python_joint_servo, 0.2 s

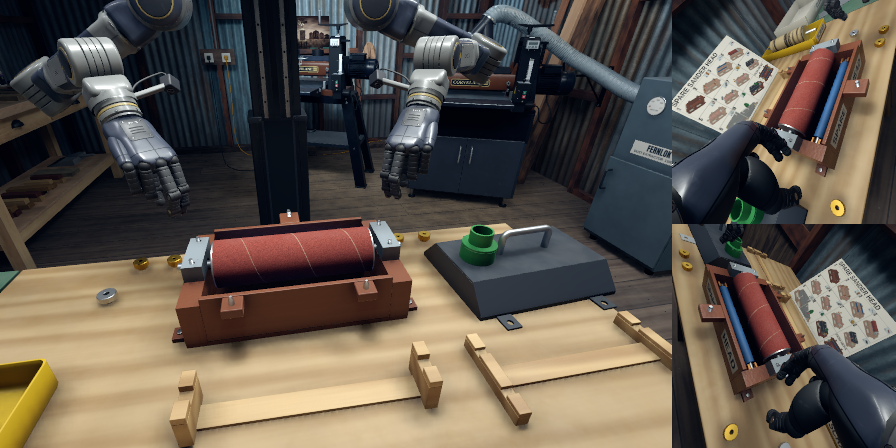R joints 89 58 -101 125 59 -63 -3, 373 -201 148, 1 -1 -100, 78 62 0, 41, tips 15 18 125, 24 74 125, 6 74 125, -10 40 66, -21 39 59. L joints 86 67 -104 125 61 -55 3, 374 196 149, 1 1 -100, -78 63 0, 41, tips 15 -18 125, 23 -74 126, 6 -74 125, -10 -40 66, -21 -39 59. Torso joints 677. Base. Camera 936 -27 397, -86 16 -48, 19 98 0
right.servo_j([1.559, 1.019, -1.759, 2.183, 1.033, -1.095, -0.049])
right.gripper.move(0.041)
right.move_thumb(0.015, 0.018, 0.125)
right.move_index(0.024, 0.074, 0.125)
right.move_middle(0.006, 0.074, 0.125)
right.move_ring(-0.010, 0.040, 0.066)
right.move_little(-0.021, 0.039, 0.059)
left.servo_j([1.502, 1.176, -1.822, 2.185, 1.061, -0.956, 0.054])
left.gripper.move(0.041)
left.move_thumb(0.015, -0.018, 0.125)
left.move_index(0.023, -0.074, 0.126)
left.move_middle(0.006, -0.074, 0.125)
left.move_ring(-0.010, -0.040, 0.066)
left.move_little(-0.021, -0.039, 0.059)
torso.move(0.677)
base.move(0.000, 0.000, 0.000)

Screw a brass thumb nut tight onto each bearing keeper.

right.servo_j([1.638, 1.086, -1.813, 2.114, 1.299, -1.033, -0.463])
right.gripper.move(0.037)
right.move_thumb(0.015, 0.021, 0.125)
right.move_index(0.024, 0.072, 0.125)
right.move_middle(0.006, 0.072, 0.125)
right.move_ring(-0.010, 0.040, 0.067)
right.move_little(-0.021, 0.039, 0.060)
left.servo_j([1.565, 1.249, -1.883, 2.119, 1.354, -0.877, -0.394])
left.gripper.move(0.038)
left.move_thumb(0.015, -0.021, 0.125)
left.move_index(0.023, -0.073, 0.126)
left.move_middle(0.006, -0.072, 0.125)
left.move_little(-0.021, -0.039, 0.058)
